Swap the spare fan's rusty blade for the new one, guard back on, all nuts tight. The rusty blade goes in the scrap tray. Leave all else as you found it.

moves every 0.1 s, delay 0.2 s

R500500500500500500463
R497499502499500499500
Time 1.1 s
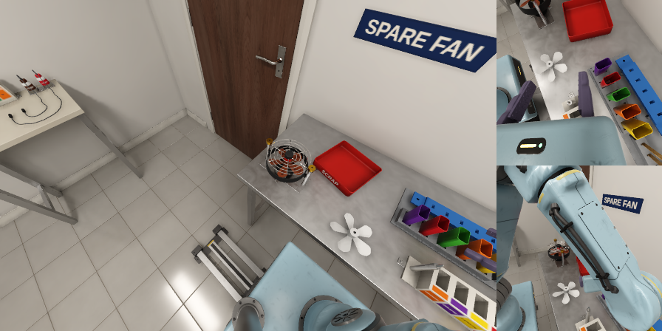C556 R641604275462554575586491550072e599521236

R492497507498499497500
R483496515496497494500
R473497524493496491500
R464499531491495489500
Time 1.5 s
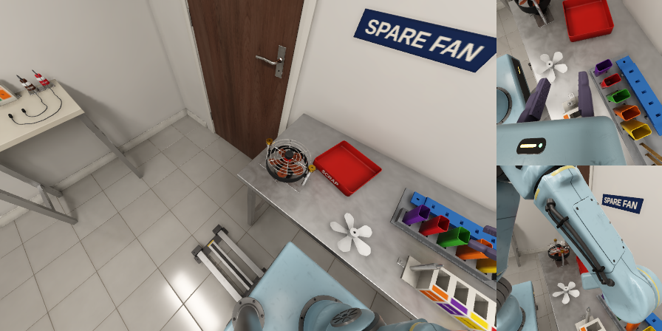C556 R637603278463559572585488552035e594519237

R458502535490494487500
R456506537489493487500
R453508538488492487500
R455510537488492487500
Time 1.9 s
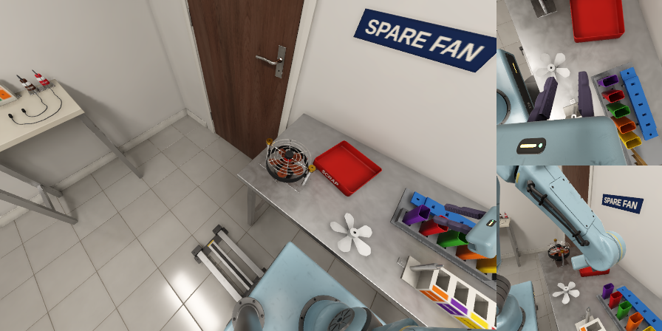C556 R619604293470575559576482562035e577515236

R456511537489492488500
R456512538488491489500
R456513538487491489500
R455514538488491489500
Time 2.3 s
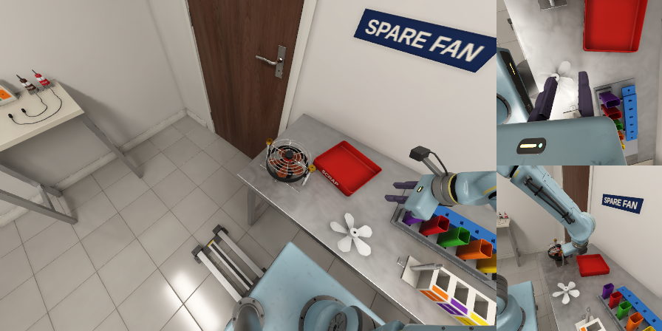C556 R600609310479589541564481575035e570514239

R455515536488491490500
R456516536487490490500
R457518536486490491500
R459520533487491492500
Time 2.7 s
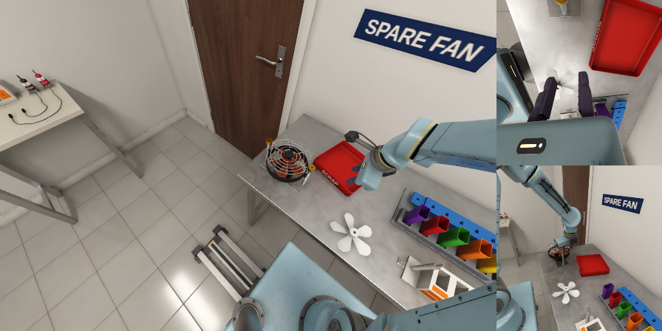C556 R581616326489597521549487586035e567517253

R465521529488492493500
R474518521491493495500
R484514514494496497500
R492508507497498498500
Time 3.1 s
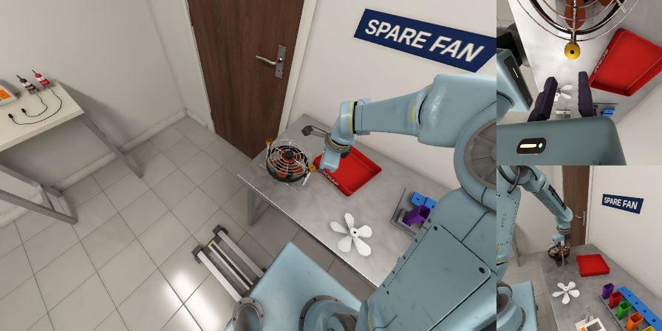C556 R565625339499600502536499593035e562524272

hold
hold
hold
hold
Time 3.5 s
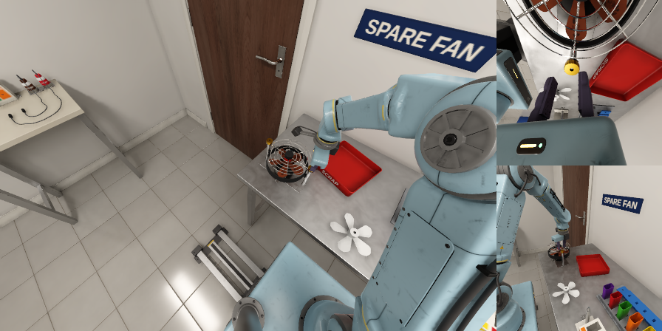C556 R563626341500600500535500594035e560526275

R501505501
R501510501
R501515501
R501517500
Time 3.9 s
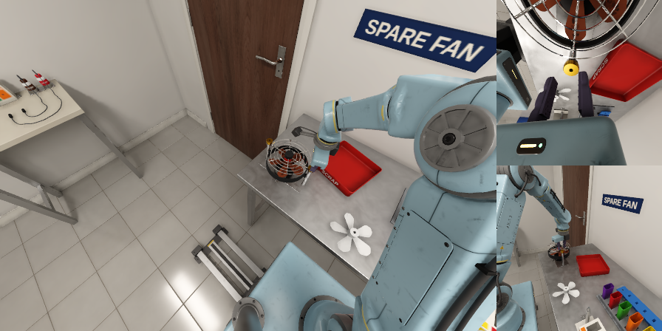C556 R564628341500600500535500594035e560527276

R501514499
R500508498
hold
hold
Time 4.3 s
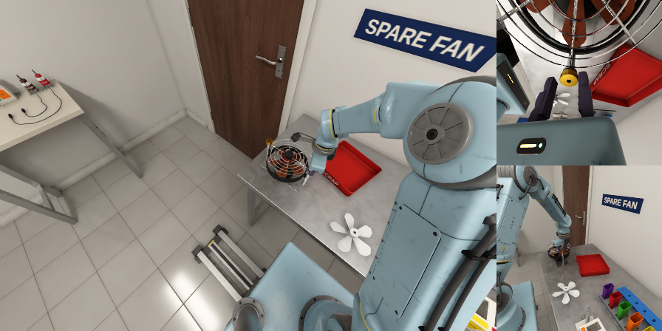C556 R564634341500600500535500594035e561529279

hold
R500500500500500500465
hold
hold
hold
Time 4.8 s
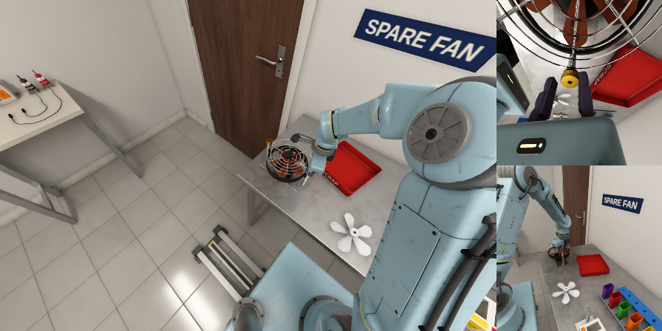C556 R564634341500600500535500594025e561529279

hold
hold
hold
hold
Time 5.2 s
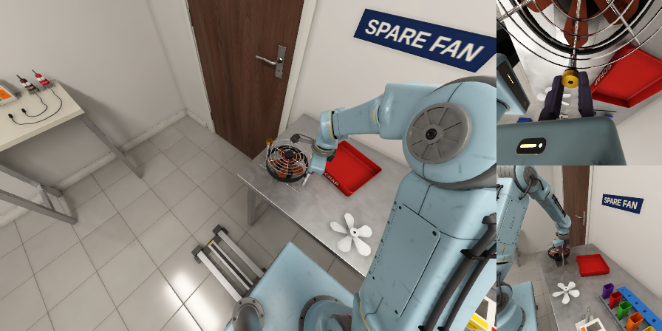C556 R564634340500600500535500594023e561529279

R498500501500475500500
R495500501500450500500
R494500499501441500500
R494500498501442500500
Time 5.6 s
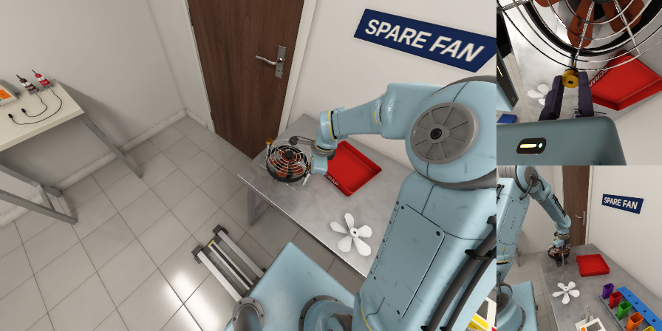C556 R563634340500600500499500600023e563529279

R495500496500442500500
R496500495501440500500
R497500494501441500500
R498500493500441500500
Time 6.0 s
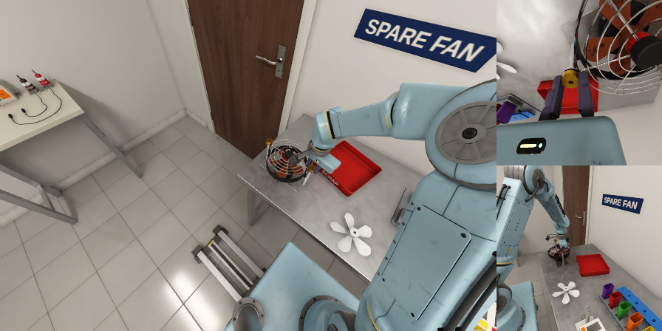C556 R560634339500600500415500552023e569529279

R500501493500442500500
R501501492500441500500
R503501493500442500500
R504501493500444500500
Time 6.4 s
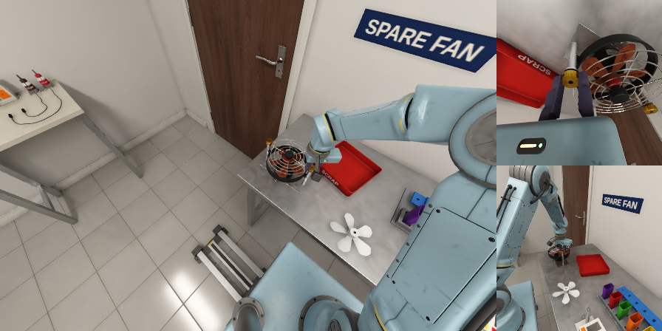C556 R560634337500600500406500467023e576530278

R505501494500444500500
R506501495500443500500e524505497
R507501496500445501500
R507501497500446501500
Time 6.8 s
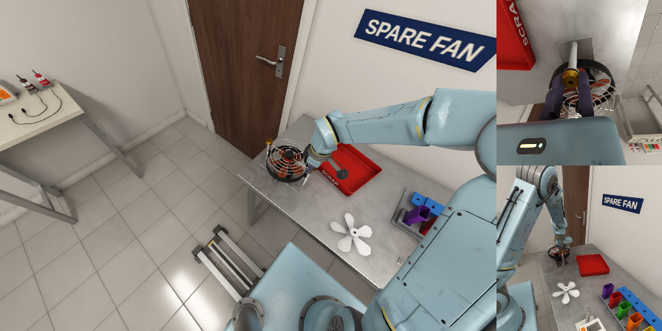C556 R561634335501600500453500412023e584531277

R507501499500447500500
R507501500500447500500
R507501501500447500500
R506501502500449500500e523512502
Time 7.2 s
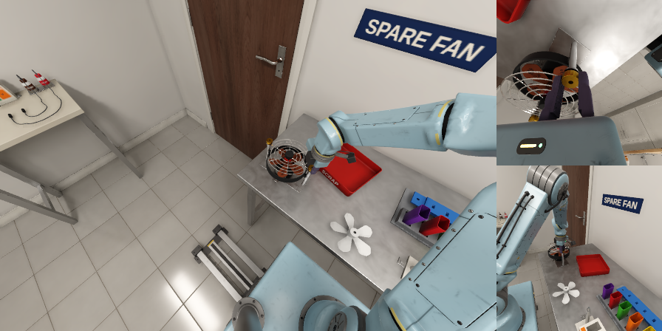C556 R563634335500600500541500409023e593534277

R506501502500453500500e523513503
R504501501500472501500
R502501500500491501500
R502501499500499500500
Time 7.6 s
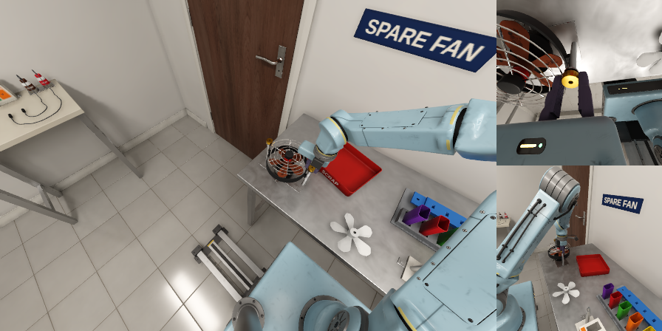C556 R565634336500600500583500444023e601539278

hold
R502501499500501500510
R503501499500501500509
R503500498500506500500e495496497
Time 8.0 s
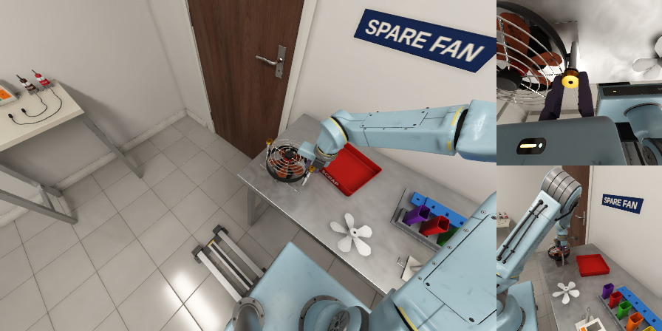C556 R565634336500600500583500444025e601539278

R499500497500524500500e482488496
R495500496500542500500
R494500497500552500500
R494500497500554500500
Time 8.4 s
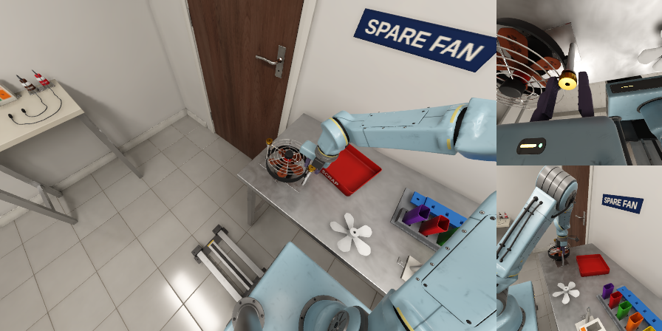C556 R565634335500600500559500420032e596535276

R493499498500553500500
R492499500499553500500
R493500502499554500500
R493500503500555499500
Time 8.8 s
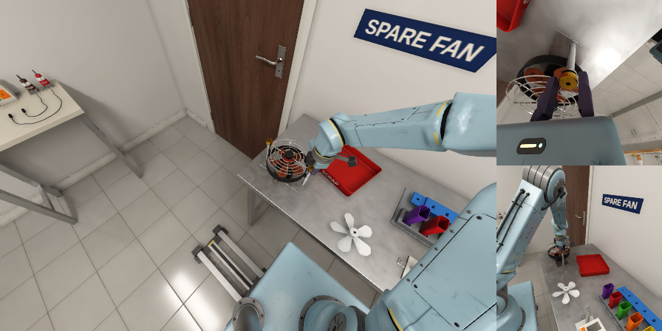C556 R562634334500600500482500402032e586531276

R494500504500555499500
R495500506500556500500
R496500507500557500500
R497500508500558500500
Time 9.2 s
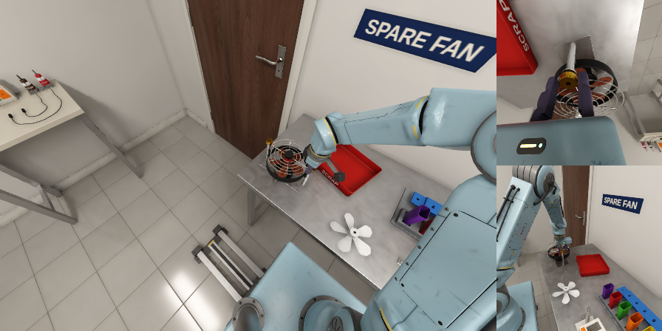C556 R559634336500600500410500457032e577529277

R499500508499559500500
R502500508499560500500
R503500507500559500500
R504500507500559500500
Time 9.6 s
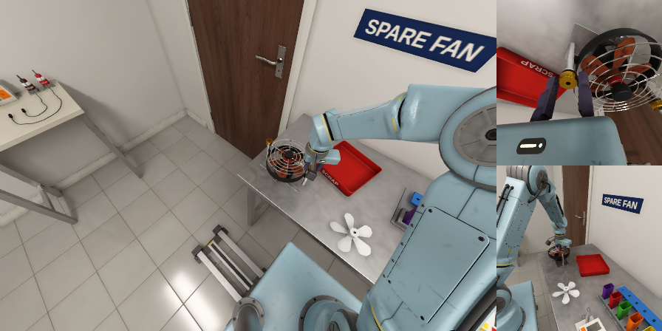C556 R559634339500600500410500544032e569529279

R506500506500559500500
R507500504500559500500e490501502
R507500502500559500500
R508500501499558501500
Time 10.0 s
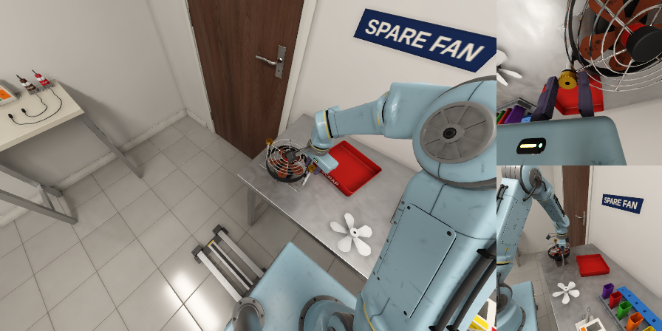C556 R561634341500600500467500594032e564529280

R507500500500556501500
R506500499500546500500
R503500497500531500468
R500500497500515500500
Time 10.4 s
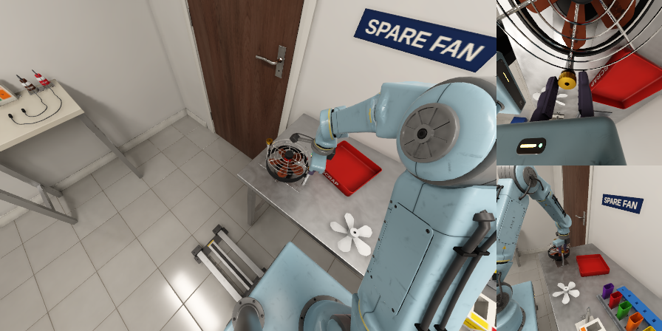C556 R564634341500600500550500587032e558529280

R498500497500496500500
R497500500500470500500
R496500502500450500500
R495500501500441500500
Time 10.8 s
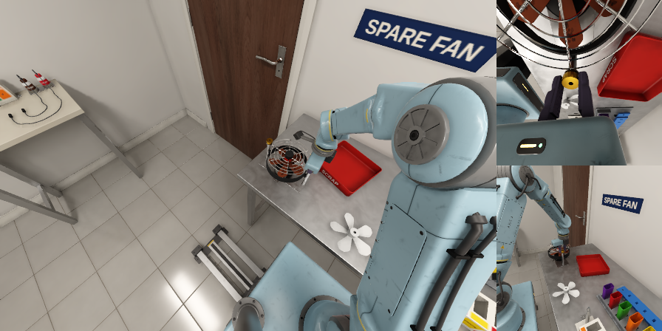C556 R564634340500600500540500591023e558529279

R495500500501439500500
R495500499501440500500
R496500498501439500500
R497500497501439500500
